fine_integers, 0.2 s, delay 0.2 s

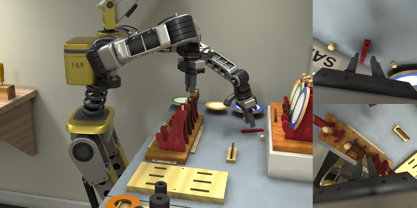R 359 -29 215, 0 0 -100, 62 -79 0, 17. L 622 71 43, 29 8 -95, -27 96 0, 35. Base. Camera 296 -1525 640, -5 95 -31, 100 5 0
35853,-2853,21472,-29640,-10274,-20,1655,62195,7100,4279,-3801,28073,594,3500,0,0,0

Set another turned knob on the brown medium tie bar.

35847,-2776,19661,-29641,-10271,-23,0,62189,7097,4275,-3809,28074,588,3500,-19,-1,1
